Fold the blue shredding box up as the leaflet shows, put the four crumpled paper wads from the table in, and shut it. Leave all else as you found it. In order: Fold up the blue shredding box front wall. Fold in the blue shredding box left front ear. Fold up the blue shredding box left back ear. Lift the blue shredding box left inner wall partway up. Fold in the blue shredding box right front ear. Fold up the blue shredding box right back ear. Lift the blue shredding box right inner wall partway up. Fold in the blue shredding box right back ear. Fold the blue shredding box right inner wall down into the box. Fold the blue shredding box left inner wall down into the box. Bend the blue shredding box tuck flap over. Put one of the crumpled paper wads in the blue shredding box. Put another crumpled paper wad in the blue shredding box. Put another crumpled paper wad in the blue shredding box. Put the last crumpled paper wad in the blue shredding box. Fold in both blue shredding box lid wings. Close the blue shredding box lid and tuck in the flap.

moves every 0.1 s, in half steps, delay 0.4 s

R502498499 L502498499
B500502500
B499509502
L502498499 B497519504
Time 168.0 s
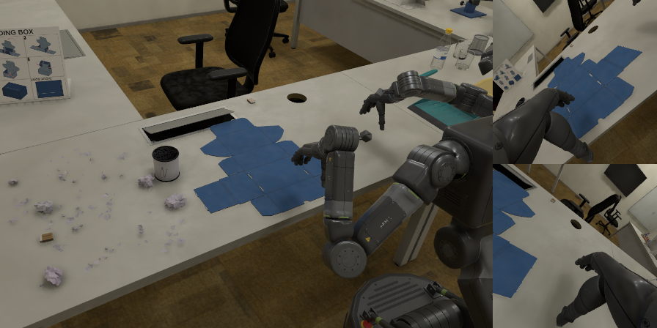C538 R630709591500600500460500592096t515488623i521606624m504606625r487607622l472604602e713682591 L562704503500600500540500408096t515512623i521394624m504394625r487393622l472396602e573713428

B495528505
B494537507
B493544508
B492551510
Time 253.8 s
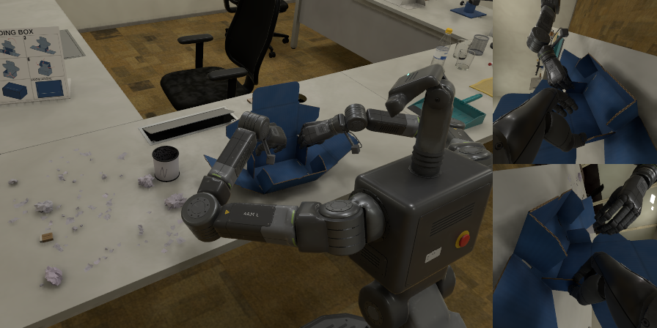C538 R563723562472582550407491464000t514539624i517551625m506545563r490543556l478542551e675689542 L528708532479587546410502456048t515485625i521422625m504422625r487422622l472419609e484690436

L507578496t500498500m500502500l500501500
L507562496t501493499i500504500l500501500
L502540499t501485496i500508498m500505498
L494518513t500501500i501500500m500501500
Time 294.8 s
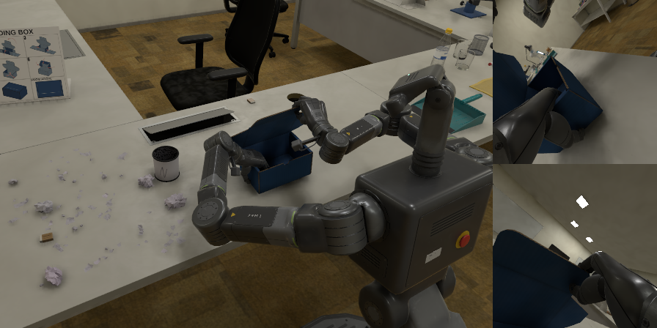C538 R550677545473550582485413548000t514543622i522554625m504557626r488549621l472551609e628677543 L520737531512598518407517469030t515477625i521431626m504431626r487431621l472429609e490699442

R499508498t501503499i499497499m500496498
R498512497t500499500i500501500m500501500
R498516497t500499500m500501500r500502500l500502500e497524495 Lt501497499
R499518498t501498501i500501500m500501500r500503500l500503500e499532494 Lt501496499
R500520500t500497500i500501499m500501499r500503500l500503500e503532493
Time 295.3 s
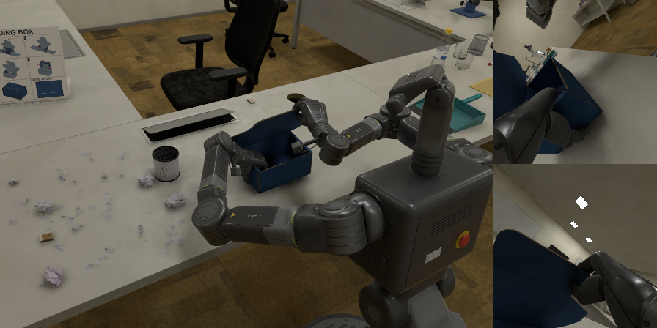C538 R550678545473549583485413547000t514542622i522554625m504557626r488549621l472551609e628680542 L520737531512598518406517469030t515477625i521431626m504431626r487431621l472429609e490699442

R498522501t500494500i500504499m500504499r500505500l500506500e503530493
R498526501493500497500t501487501i500510499m500509498r500516500l500512500e502532492
R498526501485500495500t501482502i500517499m501514498r499526500l500517500e501534490
R497526502479500492500t501481501i499520498m501514497r500528499l500517501e500536488 Lt501495499
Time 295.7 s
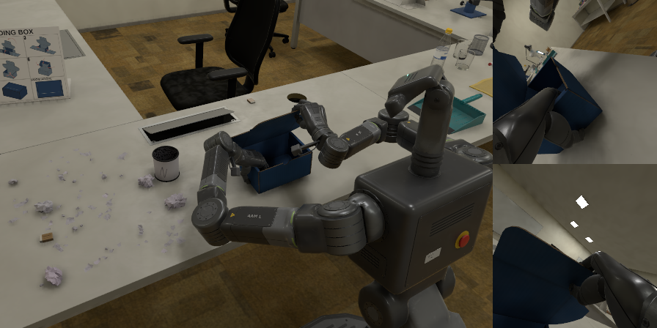C538 R550680544473550583485413547004t514541623i522558626m504561627r488551621l472553609e628684542 L520737531511598518406517469030t515476624i521431626m504431626r487431621l472429609e490699442

R498524504476500491500i498516498m501512497r502521498l500513500e498530489
R499524503475500490500r503514498l501509499
R501522502475500490500t500497500i499504500m500499501r501501500l501505499 Lt501494499
R501522502473500491500i500499501m499495502r499494502
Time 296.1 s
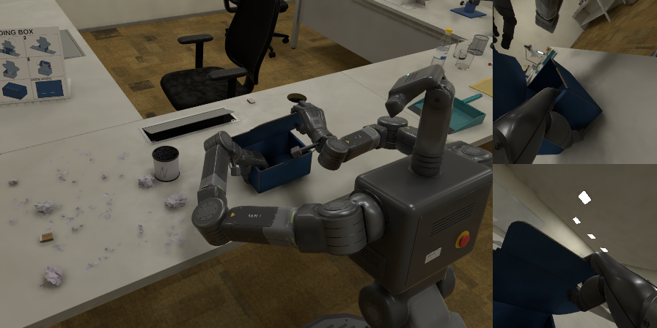C538 R550685544474555579484417553034t514526624i522574625m504576625r486571621l472568609e629690540 L520737531511598518406517469030t515476624i521431626m504431626r487431621l472429609e490699442

R499522503473500491500i500497501m499494502r499491502
R496526505475500490500i500495501m500494501 Lt501493499
R494526506479500489500i501495501m500494500r500492501 Lt501492499
R497516499498500497500i501495501m500494500r500492500 Lt501491499
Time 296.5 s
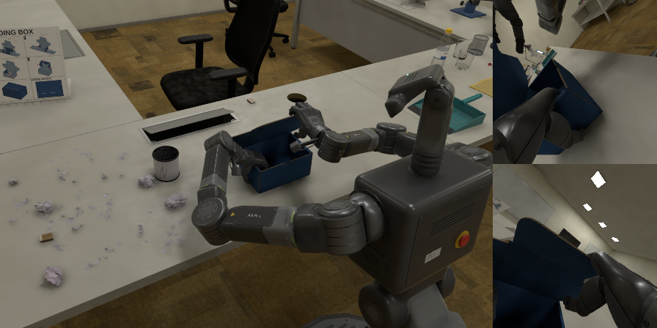C538 R550689544478570568479429567054t515516624i520586623m505583624r488586620l473580609e628695538 L520737531511598518406516469030t515477624i521431626m504431626r487431621l472429609e490699442

R501504490520500502500e504496502 Lt502490499
R501496490526500505500r500493499e503490505
R500492496525502506500i500499500 Lt502489498
R502490499522502505500
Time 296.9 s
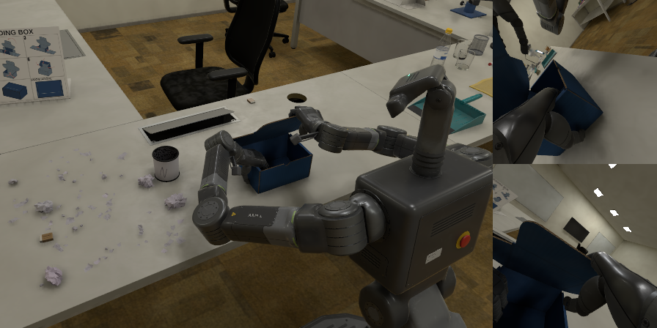C538 R550692544480580557476439576049t515516624i521581625m504579626r487581622l473580609e628697537 L520737531511598518406516469032t514478625i521431626m504431626r487431621l472429609e490699442

R502488499522500505500m500502499r501498500e502504499
R502480503526500508500r501500500e507514496 Lt502490498
R501474506529500508500m500503500r500503500e508520493
R503462498522502505500r500504500e498522489
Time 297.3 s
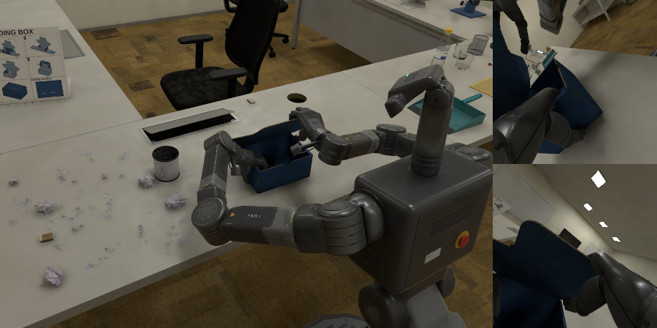C538 R550691543477567570480426564046t515516624i521578625m504575626r487575622l473580609e628696538 L519737531511598518406516469030t514476625i521431626m504431626r487431621l472429609e490699442

R507452484e485526483
R509444473r500502500e478526479
R509446473e474526476 Lt502496499
R508464483501500502500e481518484
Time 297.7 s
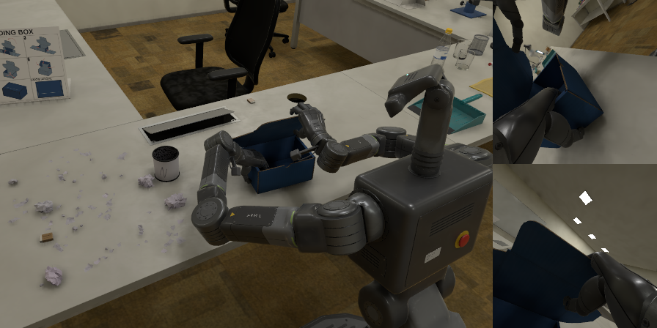C538 R550686544473552581484415549047t515516624i521578625m504577625r488576621l473580609e629698538 L520737531511598518406516469027t515473624i521431626m504431626r487431621l472429609e490699442

Lt502498499
hold
Lt501499500
hold
